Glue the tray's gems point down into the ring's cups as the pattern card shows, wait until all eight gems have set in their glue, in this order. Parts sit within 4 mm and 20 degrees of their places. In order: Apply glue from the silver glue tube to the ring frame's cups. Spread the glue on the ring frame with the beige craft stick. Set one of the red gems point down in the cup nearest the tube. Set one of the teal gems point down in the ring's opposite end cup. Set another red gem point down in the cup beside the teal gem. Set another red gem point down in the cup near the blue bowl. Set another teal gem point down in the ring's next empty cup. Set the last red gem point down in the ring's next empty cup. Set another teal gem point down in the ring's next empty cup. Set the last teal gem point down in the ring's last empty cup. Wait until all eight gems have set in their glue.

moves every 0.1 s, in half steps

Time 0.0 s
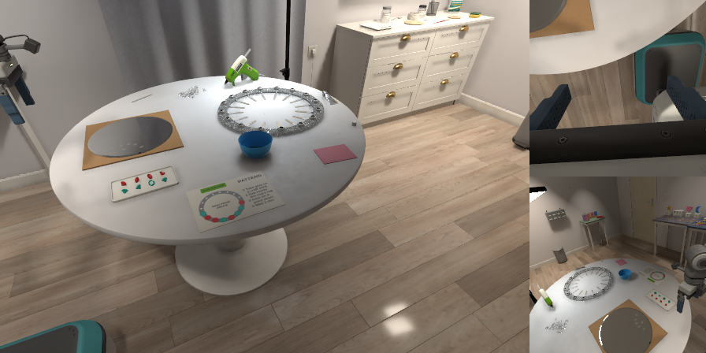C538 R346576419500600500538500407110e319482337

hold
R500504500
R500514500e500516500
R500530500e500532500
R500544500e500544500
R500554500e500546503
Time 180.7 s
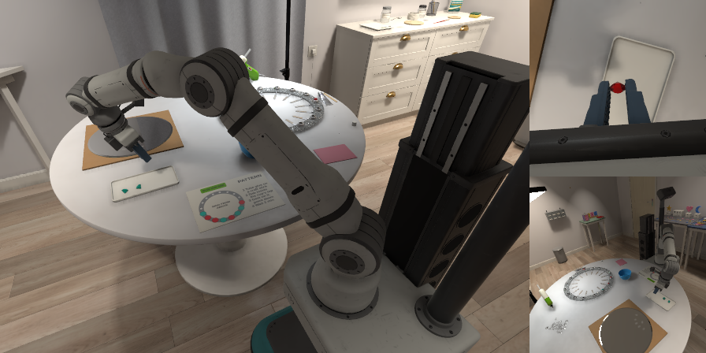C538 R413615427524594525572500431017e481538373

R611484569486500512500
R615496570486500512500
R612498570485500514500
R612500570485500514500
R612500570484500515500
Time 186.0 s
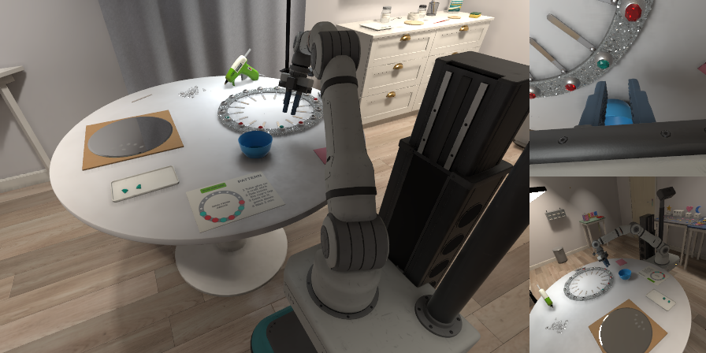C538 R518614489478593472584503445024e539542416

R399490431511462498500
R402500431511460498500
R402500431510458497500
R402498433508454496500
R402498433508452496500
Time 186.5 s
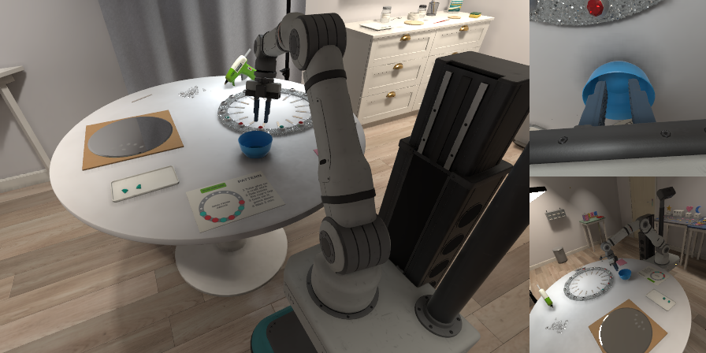C538 R493613472491596474598504480024e526532402

R404500435508452496500
R404500435505452496500
R406500436504450495500
R407498434504450495500
R407498434501450496500
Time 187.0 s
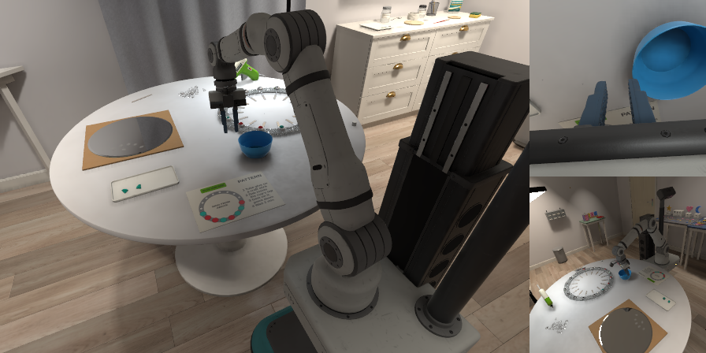C538 R471613457504597477598500519024e514529393

R406500436499450494500
R406502436498450493500
R407500434498450493500
R407498434496452495500
R404500435495454494500
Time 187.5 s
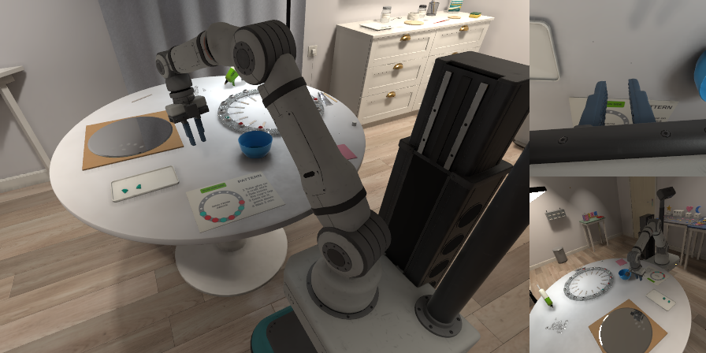C538 R448613440519596481581496559024e500532387

R402500433493456492500
R402502431492456491500
R402502431490458493500
R400504429491462496500
R401516432491466496500
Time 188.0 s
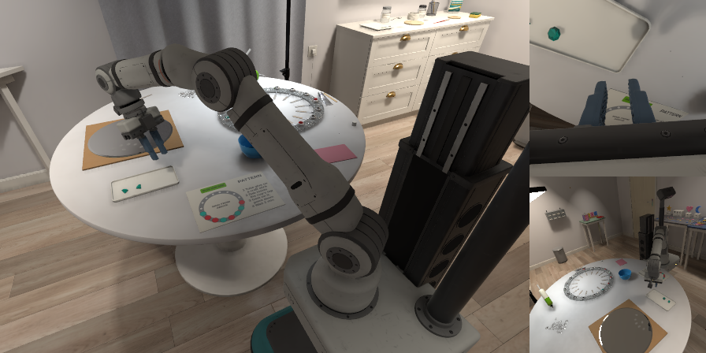C538 R420614421532593484550497586024e482543383

R407532434492468494500
R426552448492474494500
R449564465494482495500
R473556483496490499500
R486542492
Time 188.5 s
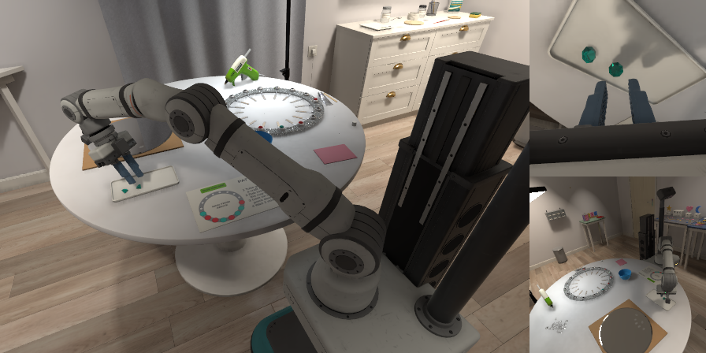C538 R406626412539591486535500594024e467558380

R497520498
R500508500500500500500
hold
hold
R500500500
R500504500
